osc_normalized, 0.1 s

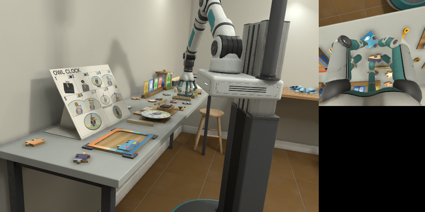R 146 -547 73, 1 -3 -100, 100 9 0, 59, tips 0 -37 146, 36 -12 147, 22 31 146, -22 30 146, -36 -11 147. Base. Camera 403 1184 388, -5 -97 -23, -100 3 6

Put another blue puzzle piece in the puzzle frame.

[-0.010, -0.012, -0.058, 0.011, 0.002, 0.012, 0.25, 0.000, 0.000, 0.000, 0.000, 0.000, 0.000, 0.000, 0.000, 0.000, 0.000, 0.000, 0.000, 0.000, 0.000, 0.000, 0.000, 0.000, 0.000]
